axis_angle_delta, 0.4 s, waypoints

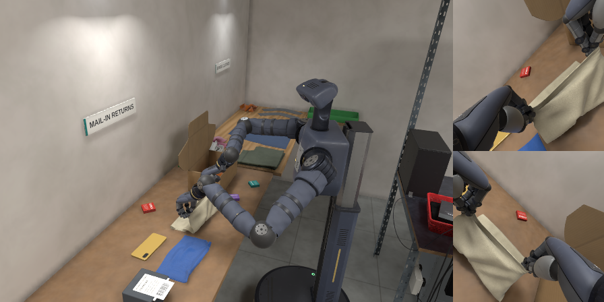R 536 -5 908, 1 0 -100, 100 -8 1, 0, tips 14 50 123, 23 49 125, 2 49 126, -12 46 122, -28 49 110. L 591 183 892, 2 0 -100, -89 45 -2, 0, tips 13 -46 123, 21 -50 126, 2 -47 125, -12 -47 122, -28 -49 109. Base. Camera 305 1367 1742, 10 -91 -41, -99 -12 3

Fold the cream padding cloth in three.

right position: 1.6 -0.6 -1.3; rotation: 0.46 -0.83 0.33 0.1; gripper: 0.0; thumb: 0.6 2.8 -1.5; index: -0.4 -1.8 -0.9; middle: 0.4 -1.1 -0.6; little: 0.0 0.1 0.0
left position: 1.5 -0.5 -1.1; thumb: 0.5 -2.6 -1.4; index: -0.2 1.9 -0.9; middle: 0.2 0.7 -0.4; ring: 0.0 0.0 0.0; little: 0.0 0.0 0.0
base: 0.0 0.0 0.0
